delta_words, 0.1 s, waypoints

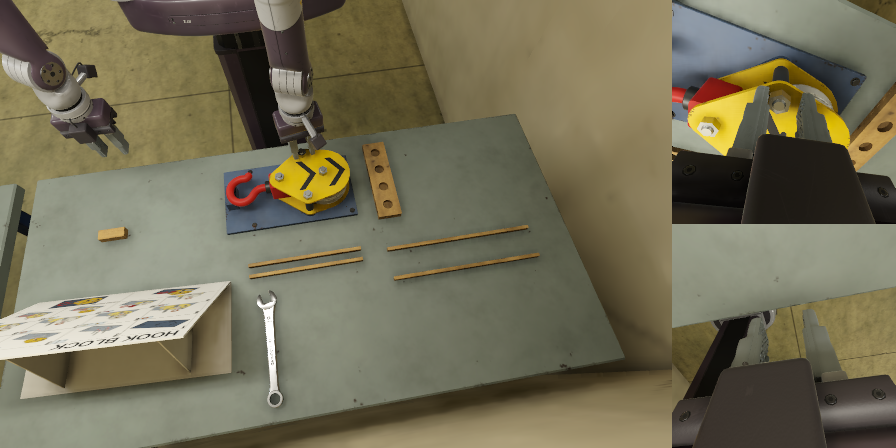R -489 670 473, 0 100 1, -99 0 -15, 35. L -80 716 499, 0 100 -1, 94 0 33, 29. Base. Camera 816, 0 92 40, 100 0 0

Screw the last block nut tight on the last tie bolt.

R left 1 cw 1 L left 1 away 1 ccw 36 B500500500
